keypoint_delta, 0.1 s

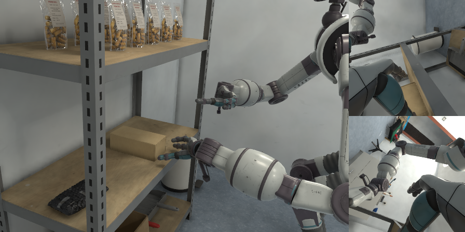R 180 357 1174, -75 -6 -66, 66 -15 -74, 119, tips 21 -14 152, 30 130 154, 6 130 154. L 18 558 1120, -86 34 38, -40 2 -92, 119, tips 21 14 152, 30 -130 154, 6 -130 154. Camera 601, 2 34 94, 100 -7 0

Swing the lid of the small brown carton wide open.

R465490492509582540441494528t500500500i500500500m500500500 L499502502500500501501501501t500500500i500500500m500500500
